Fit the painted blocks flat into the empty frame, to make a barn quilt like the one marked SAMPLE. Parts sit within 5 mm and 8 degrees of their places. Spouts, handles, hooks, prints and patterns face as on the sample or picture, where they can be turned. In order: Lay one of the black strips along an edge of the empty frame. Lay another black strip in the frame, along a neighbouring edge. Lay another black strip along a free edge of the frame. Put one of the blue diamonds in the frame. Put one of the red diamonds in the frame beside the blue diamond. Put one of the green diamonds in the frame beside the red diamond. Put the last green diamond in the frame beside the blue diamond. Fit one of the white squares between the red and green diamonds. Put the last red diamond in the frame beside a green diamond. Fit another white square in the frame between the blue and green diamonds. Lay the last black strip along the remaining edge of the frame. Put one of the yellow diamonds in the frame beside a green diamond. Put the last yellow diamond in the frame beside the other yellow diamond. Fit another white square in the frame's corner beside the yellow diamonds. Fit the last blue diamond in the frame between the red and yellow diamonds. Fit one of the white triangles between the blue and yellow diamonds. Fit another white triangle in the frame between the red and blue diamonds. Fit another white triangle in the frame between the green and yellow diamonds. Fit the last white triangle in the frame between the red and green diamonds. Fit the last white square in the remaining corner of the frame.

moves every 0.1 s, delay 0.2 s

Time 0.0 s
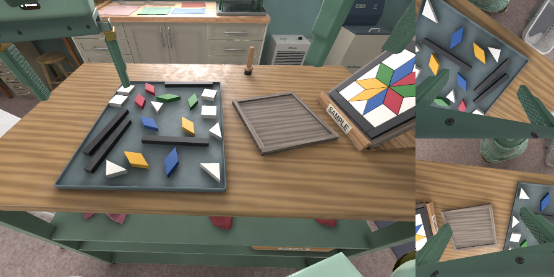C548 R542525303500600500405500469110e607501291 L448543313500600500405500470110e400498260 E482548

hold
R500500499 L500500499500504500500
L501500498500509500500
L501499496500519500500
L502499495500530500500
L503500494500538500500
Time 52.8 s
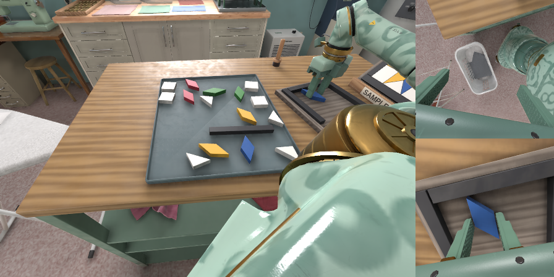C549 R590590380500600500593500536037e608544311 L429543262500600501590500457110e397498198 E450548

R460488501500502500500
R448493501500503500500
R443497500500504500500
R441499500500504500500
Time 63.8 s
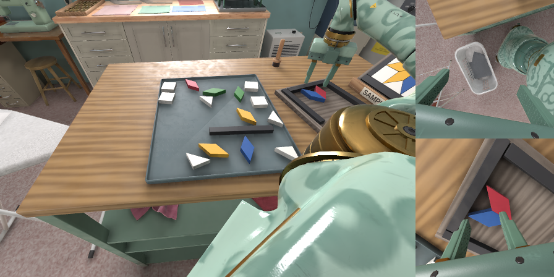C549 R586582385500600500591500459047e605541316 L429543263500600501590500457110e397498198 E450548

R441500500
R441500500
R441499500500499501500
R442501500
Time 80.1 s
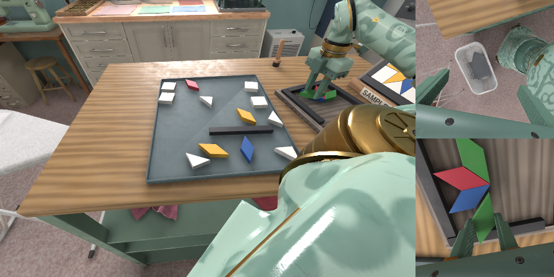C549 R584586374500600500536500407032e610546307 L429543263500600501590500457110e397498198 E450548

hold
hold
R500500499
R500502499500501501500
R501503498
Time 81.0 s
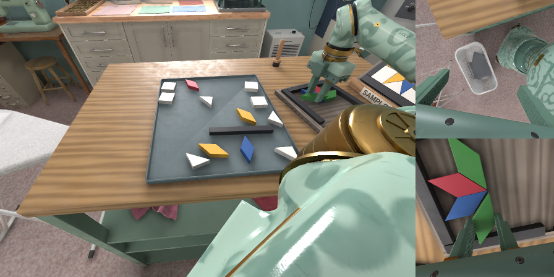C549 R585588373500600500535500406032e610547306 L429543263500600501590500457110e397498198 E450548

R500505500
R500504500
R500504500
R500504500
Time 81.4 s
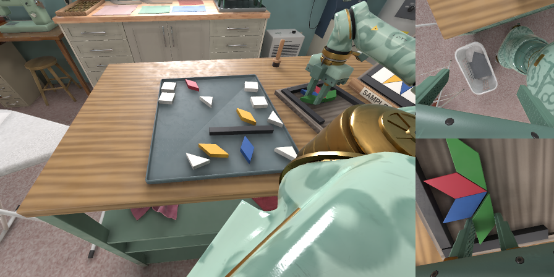C549 R585590373500600500535500406032e610548306 L429543263500600501590500457110e397498198 E450548

R500503500
R501502501500499500500
R501502500
hold
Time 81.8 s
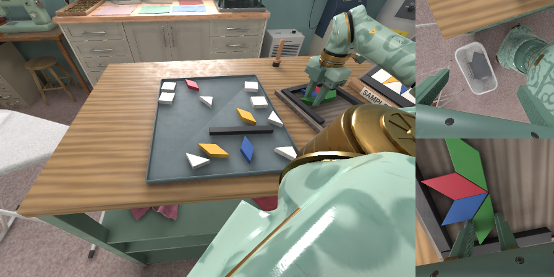C549 R585592373500600500535500406032e610548306 L429543263500600501590500457110e397498198 E450548

hold
R500500500
hold
hold
hold
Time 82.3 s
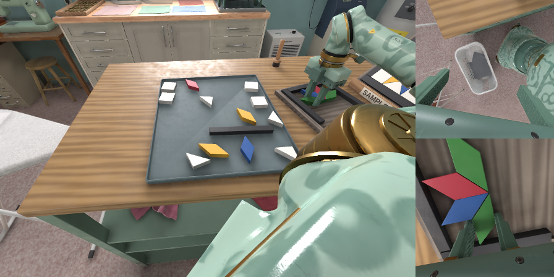C549 R585592373500600500536500407032e610548306 L429543263500600501590500457110e397498198 E450548

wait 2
R501500500500500500510
R501500500500500500505
R500500500
hold
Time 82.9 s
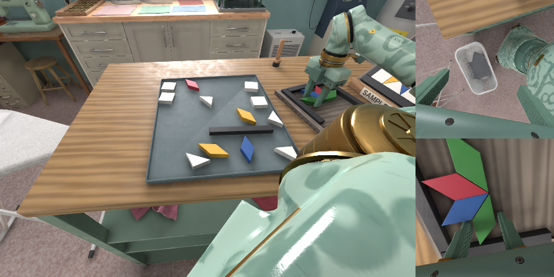C549 R585592373500600500536500407042e610548306 L429543263500600501590500457110e397498198 E450548

R500494500
R500485500
R496480500500501500500
R489479501
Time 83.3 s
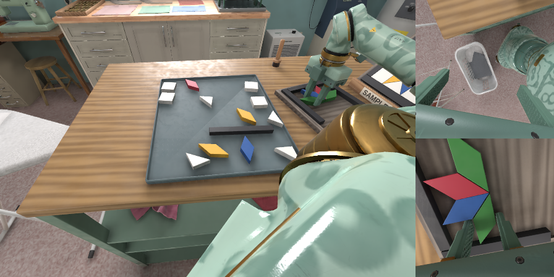C549 R585590373500600500536500407037e610548306 L429543263500600501590500457110e397498198 E450548

R477483504500502500525
R463488507500504500500
R453494509500505500500e485502527
R447497510500505500500e481503531
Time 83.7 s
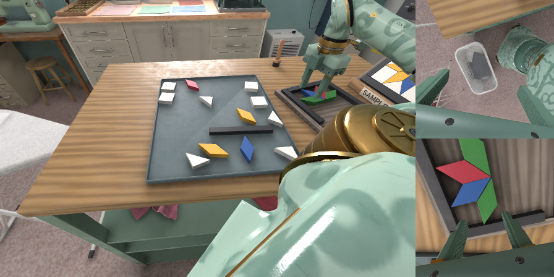C549 R578583375500600500534500406062e609544309 L429543263500600501590500457110e397498198 E450548

R446499510500505500500e478502533
R446499510500506500500
R446499510501506500500
R445500510501505501500
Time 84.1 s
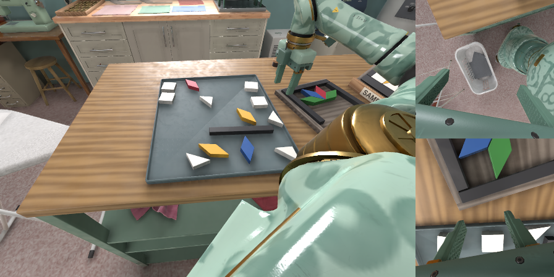C549 R559582378501600500528500404062e601544321 L429543263500600501590500457110e397498198 E450548

R445500509500505501500
R446499509500506501500
R446499510500506500500
R446500510501505500500
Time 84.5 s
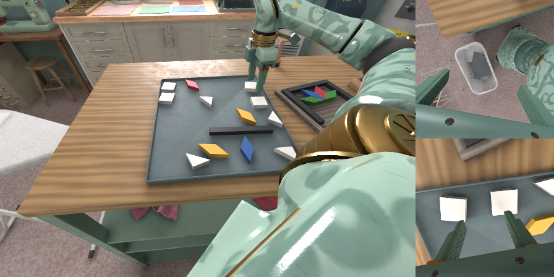C549 R537582382500600500520500402062e589541334 L429544263500600501590500457110e397498198 E450548

R446500510501505501500
R446499510501505501500
R446499510500505501500
R445499510500505501500
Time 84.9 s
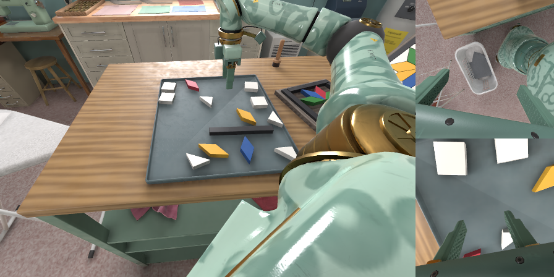C549 R511582386501600500511500401062e573537345 L429544263500600501590500457110e397498198 E450548

R446500510501506501500e449493512
R446500510501506500500
R446500511501505500500
R447503511501505501500
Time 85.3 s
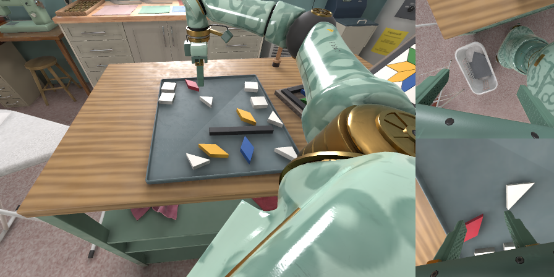C549 R488582390500600500502500400062e552535352 L429544263500600501590500457110e397498198 E450548

R452505510501505501500
R461506508501504501500
R472505505501503500500
R485504503
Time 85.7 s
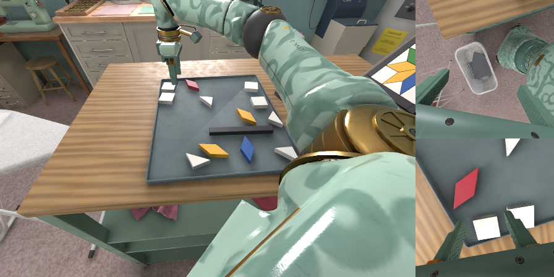C549 R469583394500600499496499400062e528534352 L429544263500600501590500457110e397498198 E450548

R494503502
hold
hold
hold
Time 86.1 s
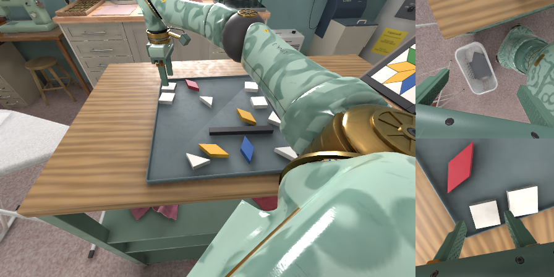C549 R461586395501600500493500400062e517535350 L429544263500600501590500457110e397499198 E450548

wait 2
R500502500
R500505499
R500508499
R500510499500501501500
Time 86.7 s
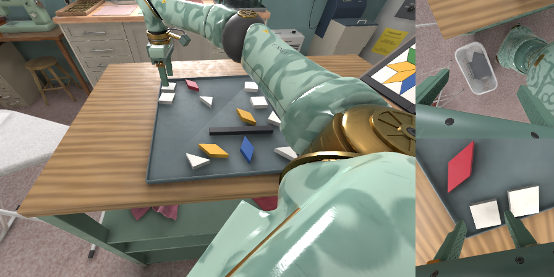C549 R461586395500600500493500400062e517535350 L429544263500600501590500457110e397499198 E450548

R500510499
R500509499500500500500
R501507500
R500505500
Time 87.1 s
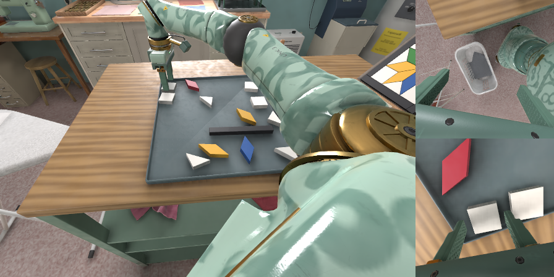C549 R461590395500600500492500400062e518538350 L429544263500600501590500457110e397499198 E450548

hold
hold
R501499499500500500482
hold
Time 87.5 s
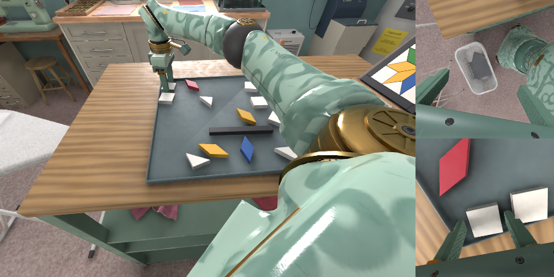C549 R461592395500600500493500400062e517539350 L429544263500600501590500457110e397499198 E450548

hold
R500499500
hold
R500499500500500500496
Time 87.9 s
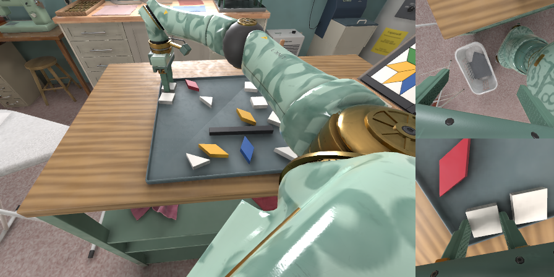C549 R461592395500600500493500400046e518539350 L429544263500600501590500457110e397499198 E450548

hold
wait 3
R501499499
hold
hold
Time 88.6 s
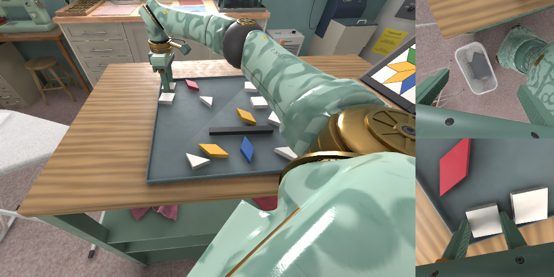C549 R461592395500600500493500400046e517539350 L429544263500600501590500457110e397499198 E450548

R500499499
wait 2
R500488500
R502478500
R508475499
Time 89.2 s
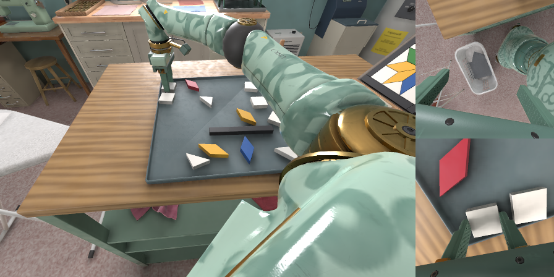C549 R461592395500600500493500400046e518539350 L429544263500600501590500457110e397499198 E450548

R518478498500499500500
R533484499500497500500
R547490499500496500500
R555495498499495500500
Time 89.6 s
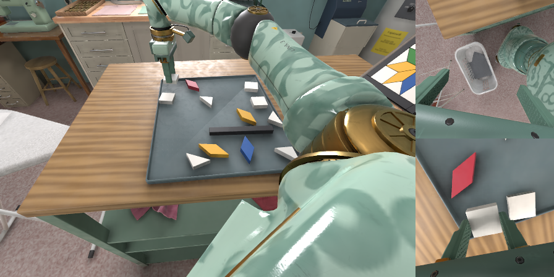C549 R464583395500600500493500400046e522534351 L429544263500600501590500457110e397499198 E450548

R559498498499495500500
R559500498499495500500
R560500498499495500500
R560500498499495499500
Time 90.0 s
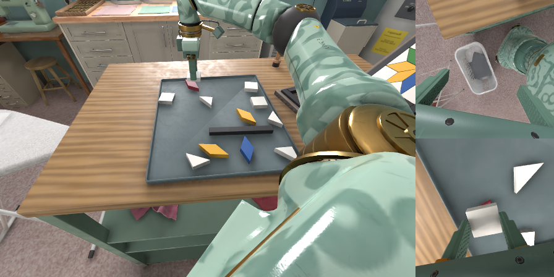C549 R488580395499600501501501400046e544533352 L429544263500600501590500457110e397499198 E450548

R559500498499495499500
R559500498499495499500
R559500498500495500500
R560500498500495500500
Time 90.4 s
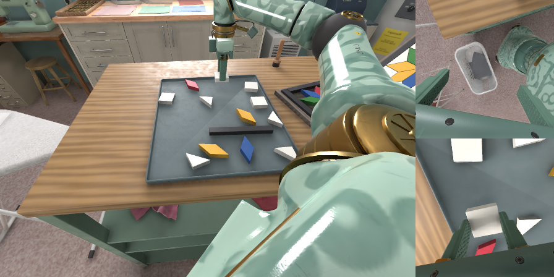C549 R512580394500600500508500400046e565535348 L429544263500600501590500457110e397499198 E450548

R559500497499495500500
R559500498499494499500
R559500498500494499500
R559499499500495499500
